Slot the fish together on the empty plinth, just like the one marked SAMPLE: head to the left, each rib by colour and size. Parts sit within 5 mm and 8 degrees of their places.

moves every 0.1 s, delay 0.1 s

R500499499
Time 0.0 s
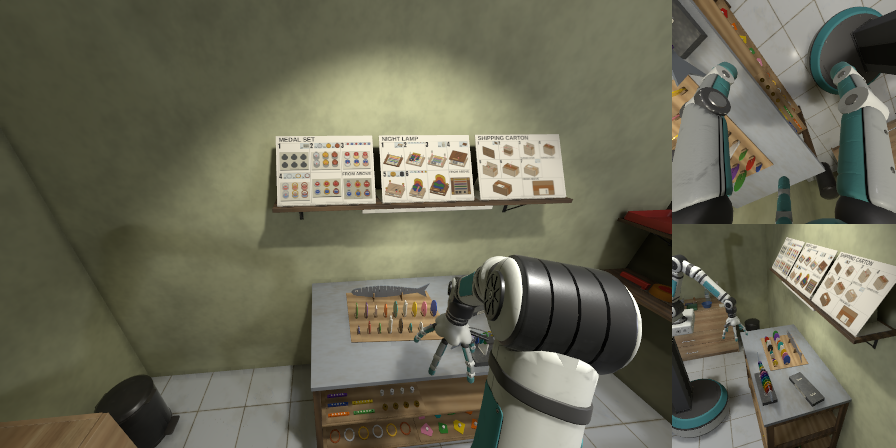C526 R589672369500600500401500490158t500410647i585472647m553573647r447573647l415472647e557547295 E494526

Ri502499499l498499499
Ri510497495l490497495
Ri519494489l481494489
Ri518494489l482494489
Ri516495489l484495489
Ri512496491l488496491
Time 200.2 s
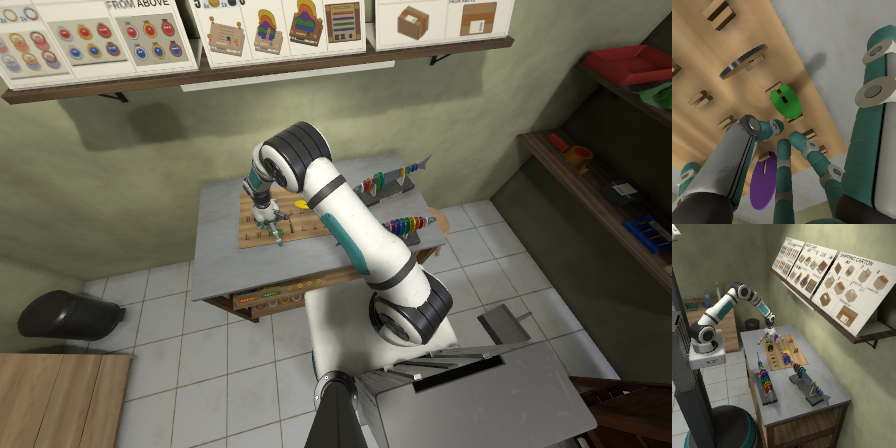C559 R428710375487599497403486479012t500486646i613463629m509512647r491512647l387464629e486572330 E486559

R502512503499503510500
R501510500
R501507498500500501500
R502503497
R503500494
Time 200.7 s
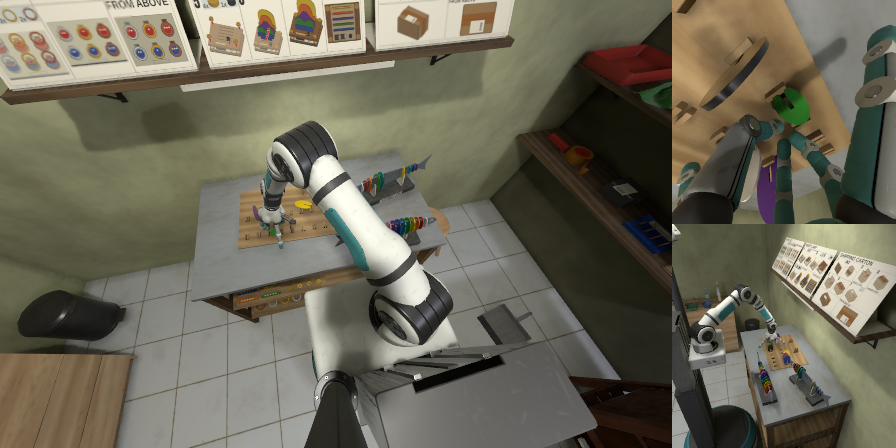C559 R428716376475597495405474482012t500486646i613463629m509512647r491512647l387464629e487575332 E486559

R503499491
R503499490
R502499490
R502499490
R503499491
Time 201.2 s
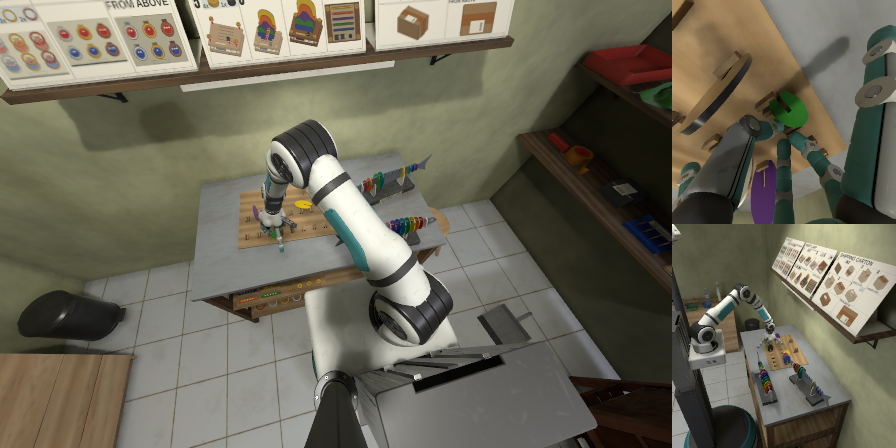C559 R429716372474597496405474482012t500486646i613463629m509512647r491512647l387464629e486573330 E486559

R503500491
R502500492
R502500494
R502499496
R502493498
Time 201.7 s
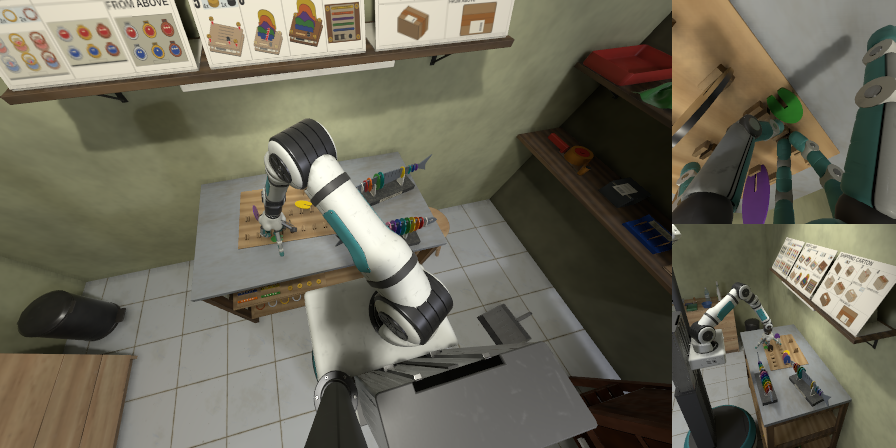C559 R430717368475597496405474482012t500486646i613463629m509512647r491512647l387464629e486572329 E486559

R502487498500499499500
R503484496501498493500
R504483495502497487500
R505487495503499484500
R505492496504503484500
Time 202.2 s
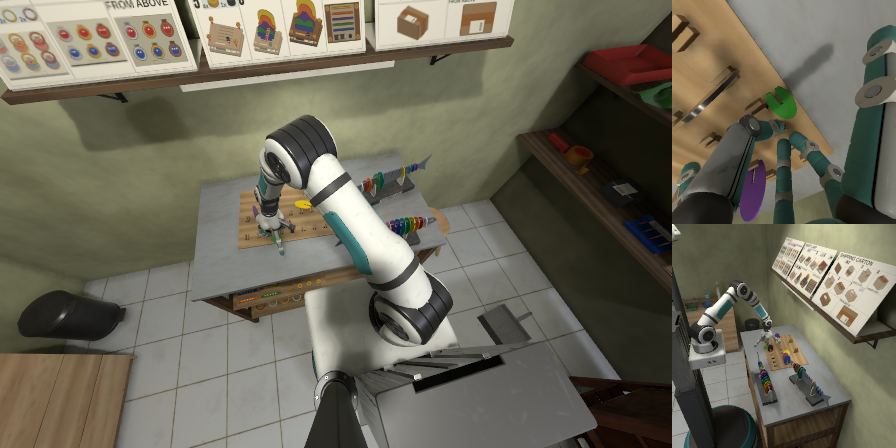C559 R431710366487599497403487479012t500486646i613463629m509512647r491512647l387464629e485567324 E486559

R503496497503503490500
R502498499501501496500
hold
hold
hold
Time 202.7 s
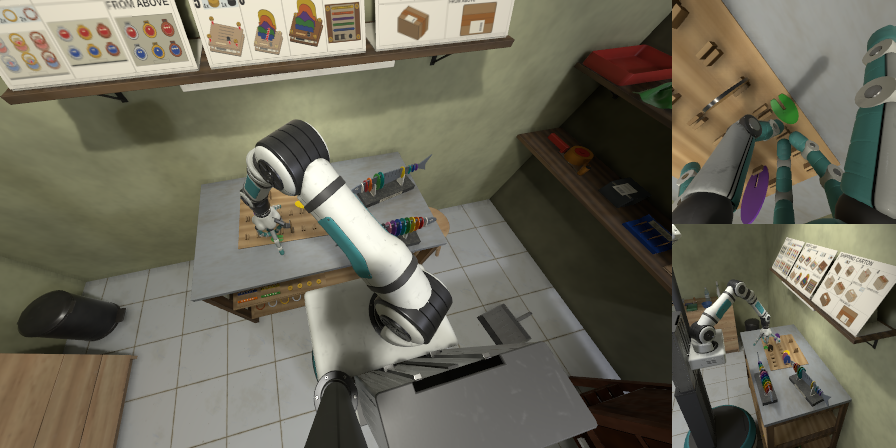C559 R433709366500600500402500482012t500486646i613463629m509512647r491512647l387464629e483568323 E486559

R504508496500502500500
R507516494500503500500
R507517495
R506514497
R504510498
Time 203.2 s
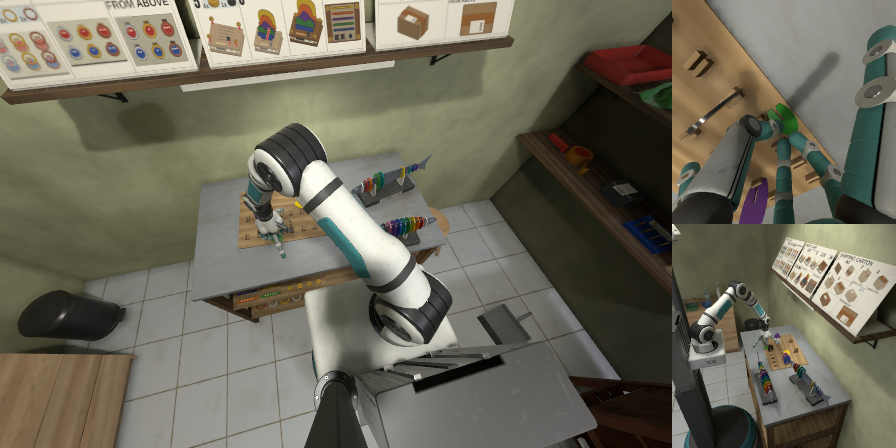C559 R435715364500600500401500485012t500486646i613463629m509512647r491512647l387464629e481571324 E486559

R502508499
R501506499
R501504499
R502502498
R502502496t500499500
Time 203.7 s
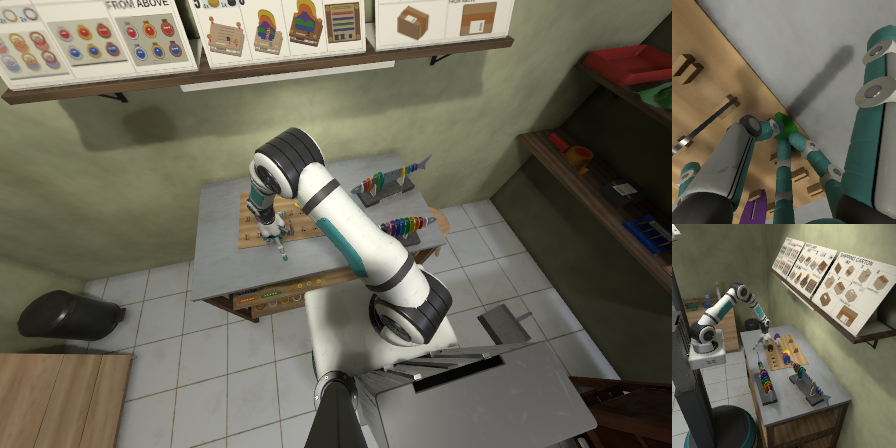C559 R435719364500600500401500485012t500486646i613463629m509511646r492511646l387464629e480573325 E486559

R503502492
R504502489
R504502488t500499501r500502501
R504502488m501501501
R504502488t500498501
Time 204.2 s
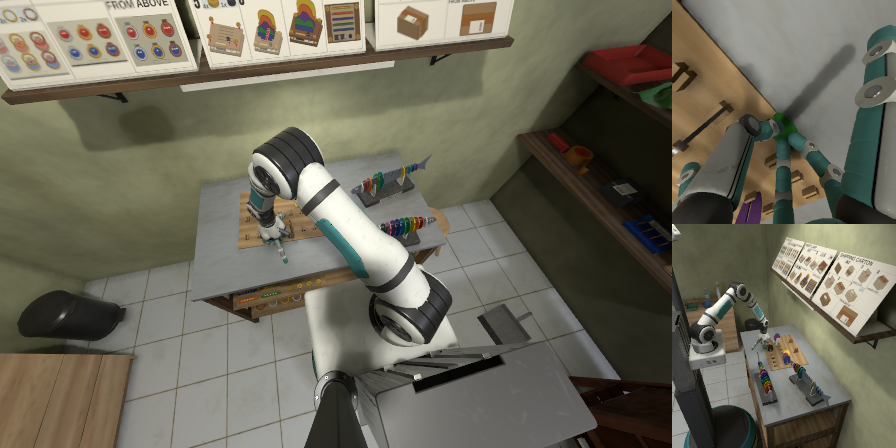C559 R436719360500600500401500485011t500486646i613463629m508511646r492511646l387464629e480571323 E486559

R503503489m501502501
R503504490500500500500t500498501r500503501
R503505490501500500500t500498502
R504506491501500500500m501501501r499504502
R503505492501500500500m500499500r498505503
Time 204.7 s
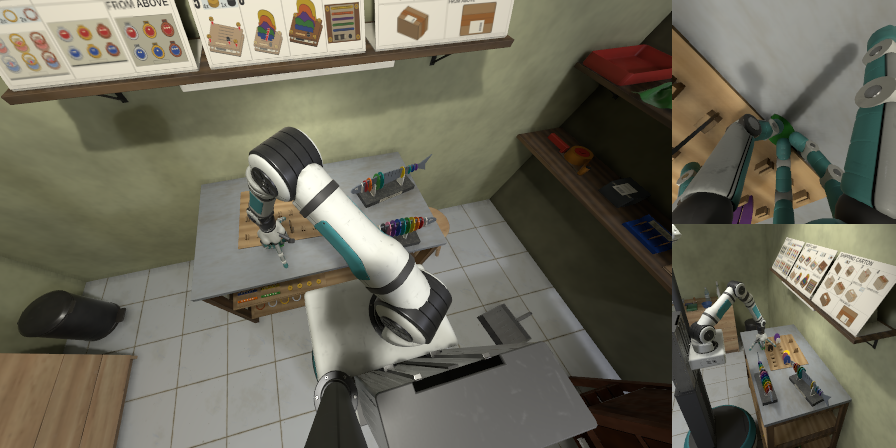C559 R437720356500600502401500485011t500487646i613463629m509513647r493510645l387464629e479570321 E486559

R503505490r497505503
R503504489
R503503492t500496502r497506504
Rt500497501r497506504
Rt500500499r496506504
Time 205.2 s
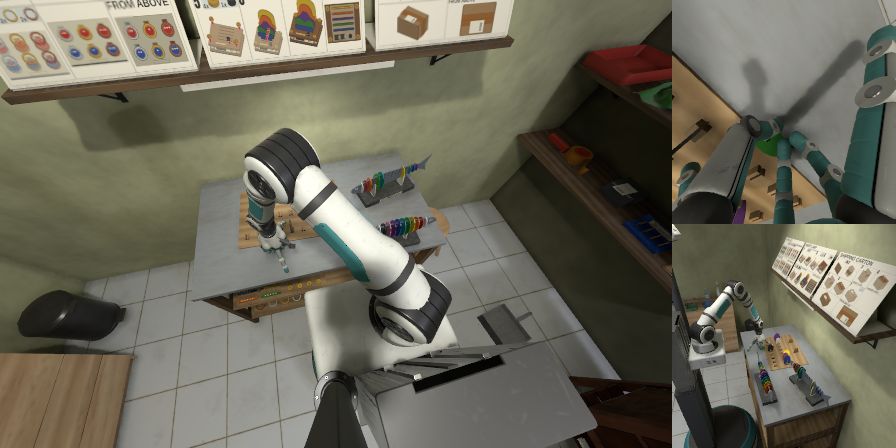C559 R438721352500600503401500485012t500484648i613463629m509512647r493511645l387464629e479569320 E486559

Rt500501499
Rt500502499r495506504
hold
Rr494506505
Rr494507505
hold
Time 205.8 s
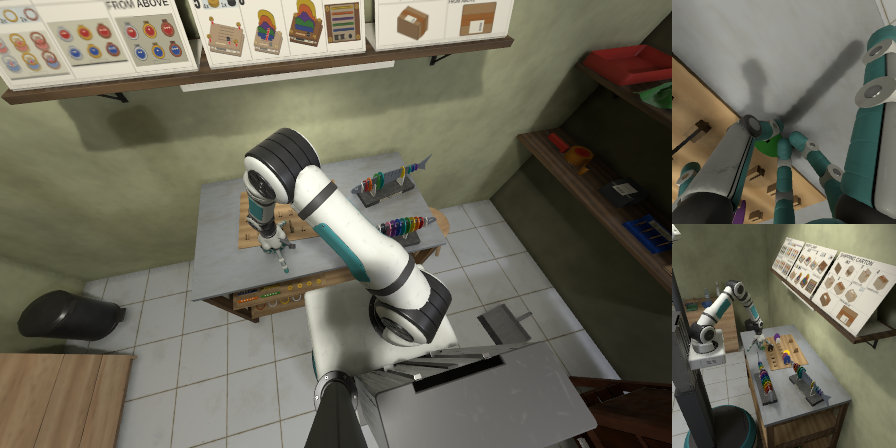C559 R437720352499600503401500485011t500486647i613463629m509512647r493510646l387464629e479569320 E486559

R502502499r493507505
Rr493508504
hold
Rr493508504
Rr493508505
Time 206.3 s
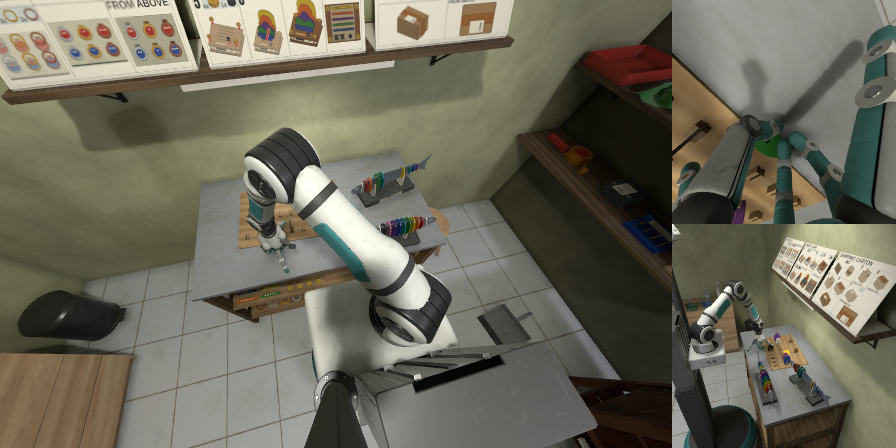C559 R438720352499600503401500485012t500486647i613463629m509512647r492511646l387464629e479569320 E486559

Rr492508505
hold
R501501500
R501500500
R501498500r492508505
R501497500
R501494500
R500490501500500501500r495504502
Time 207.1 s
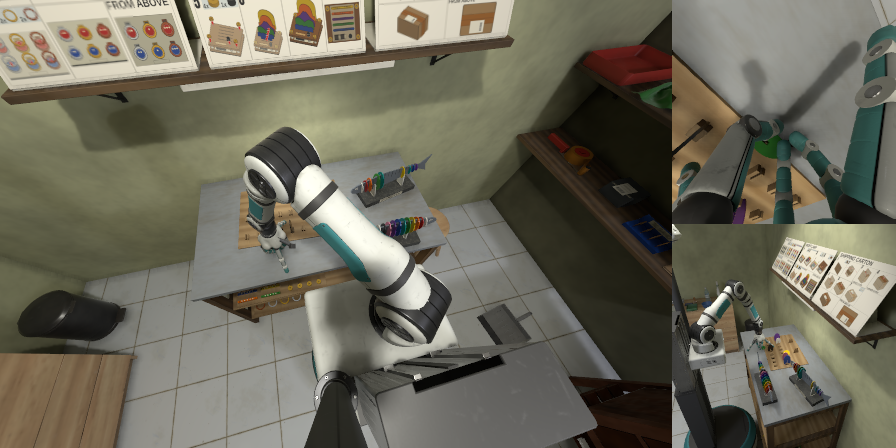C559 R438719352500600502401500485016t500486647i613463629m509512647r489515649l387464629e479568319 E486559

R496485507498499507500r499500500
R492482514496498514500r505495497
R493484520496498516500r506494497
R494489522496498515500r505495497
R495496518497499510500r503497498
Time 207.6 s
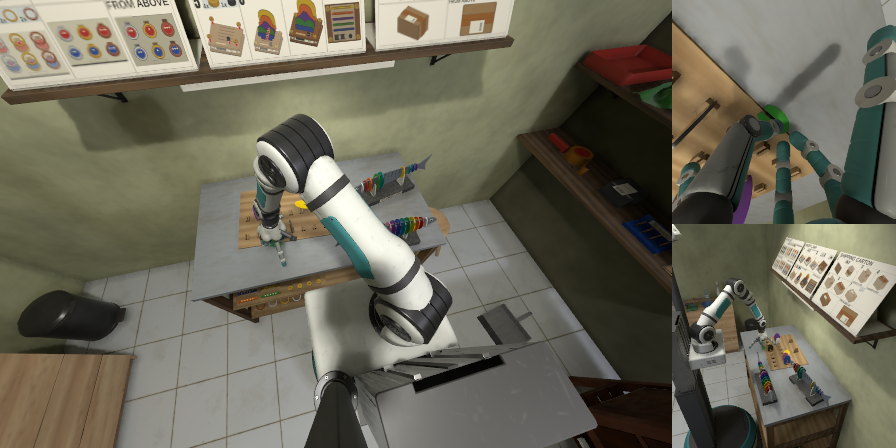C559 R434712359481598497403480483014t500486647i613463629m509512647r489514648l387464629e487565324 E486559

R496501512
R498501505
hold
hold
hold
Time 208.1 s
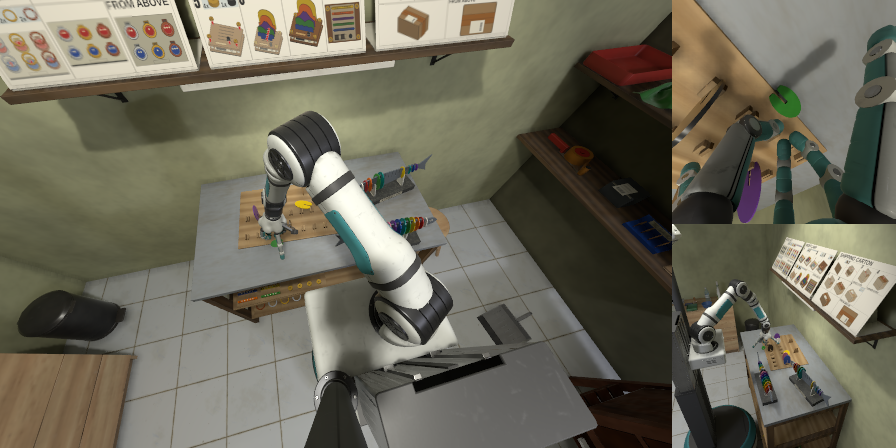C559 R432712363475597495405474483013t500486647i613463629m509512647r491512647l387464629e487566326 E486559

hold
R500501500500494501500
R498502500500488501500
R498504501500486500500
R498506501501487500500
R499509500501492500500
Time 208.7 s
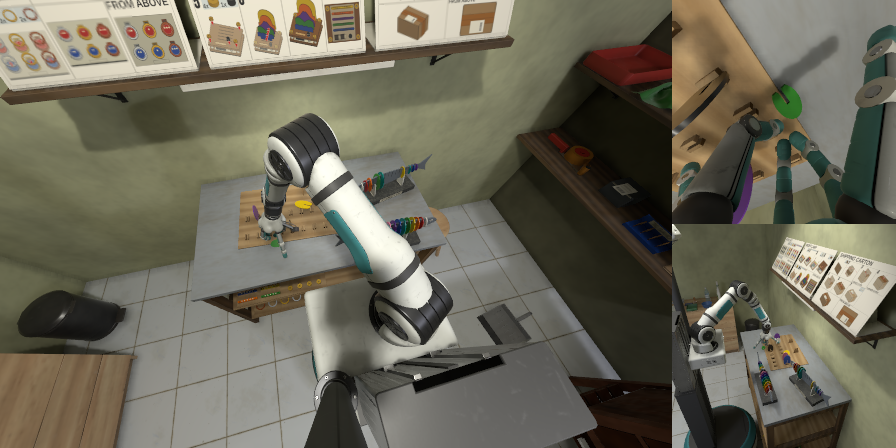C559 R431714363476597491409474467013t500486647i613463629m509512647r491512647l387464629e486570328 E486559

R500509500500498500500
R501507499
R502504497
R502501494
R503499492
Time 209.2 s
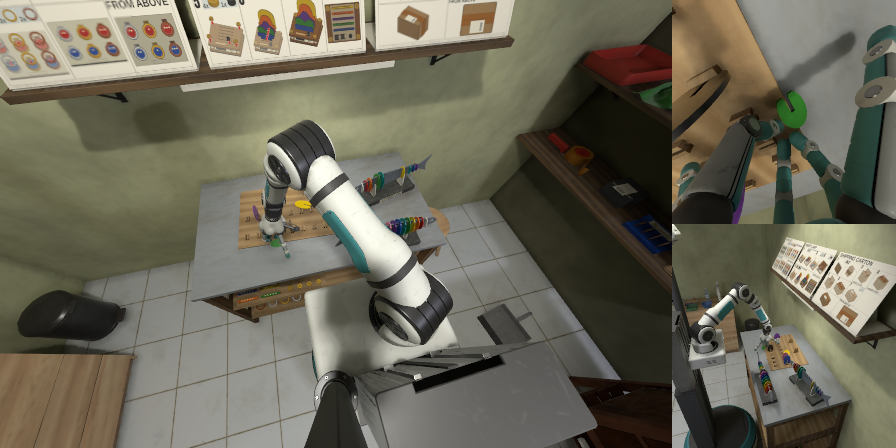C559 R431718363476597490411474463013t500486647i613463629m509512647r491512647l387464629e485572329 E486559

R503499491
R503500491
R502500491
R502499491
R503500492
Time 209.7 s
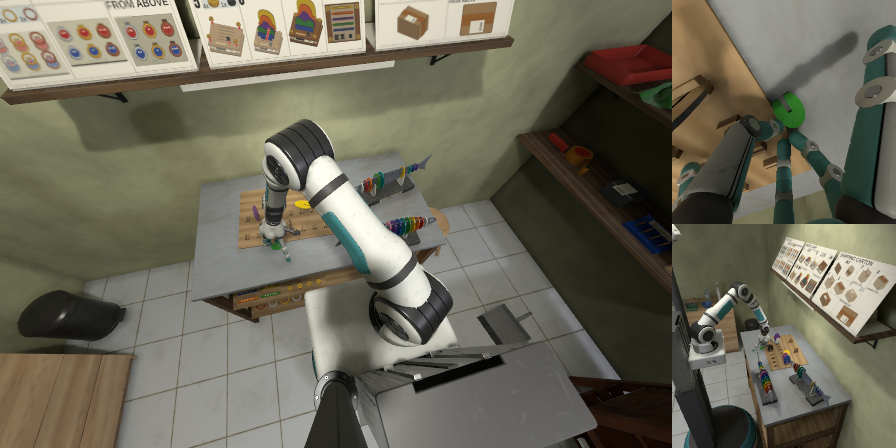C559 R432718358476597490411474463013t500486647i613463629m509512647r491512647l387464629e485570327 E486559

R503501493
R502503493
R502503493t500499500
R502502494
R502501493t500498501
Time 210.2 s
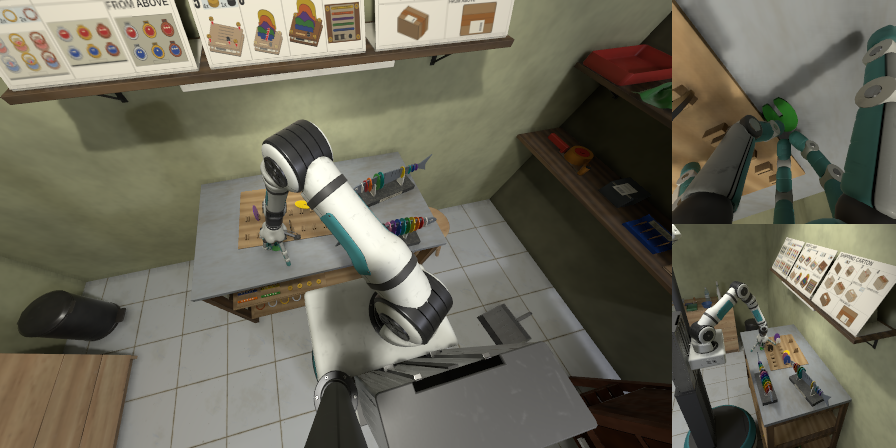C559 R432720355476597490411474463011t500488645i613463629m509512647r491512647l387464629e484570326 E486559

R502500493t500497502
R502499494t500496502
R502495497t500496502
R501490499500499499500t500496502
R502486497502498495500t500499501
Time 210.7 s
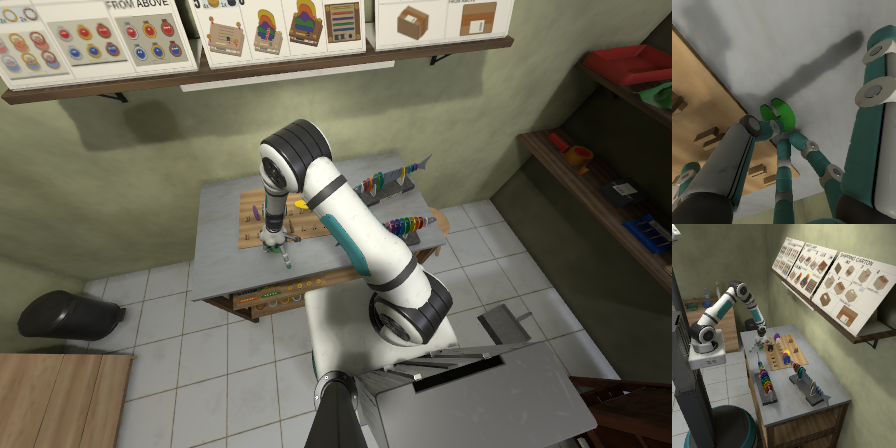C559 R433719353476597490411474463013t500485647i613463629m509512647r491512647l387464629e484568325 E486559

R504484494505498489500t500501500
R504485492506497486500
R503489492507497485500t500501499
R502493496506498489500
hold
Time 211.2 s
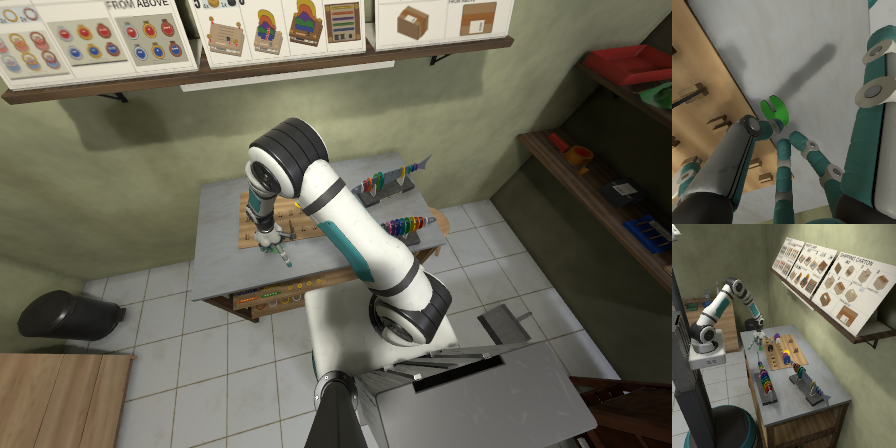C559 R435712350498600499410498457013t500485647i613463629m509512647r491512647l387464629e481564317 E486559

R501499499
hold
hold
R504506502500506500500
R507513505500511500500
